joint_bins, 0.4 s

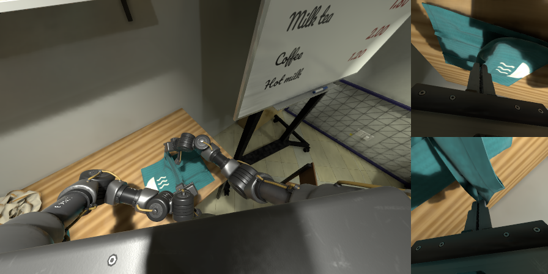R joints 27 -9 -36 67 -33 -46 62, 556 144 133, 36 58 -73, -29 82 50, 2. L joints 43 17 -114 120 15 -105 119, 323 64 134, 54 7 -84, -33 93 -14, 3. Torso joints 936. Base. Head -9 54. Camera 122 -11 821, 57 -9 -81, -15 -99 0

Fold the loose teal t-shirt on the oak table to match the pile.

128 128 128 127 127 128 128 0 128 128 127 129 128 128 129 13 128 128 128 128 128 128
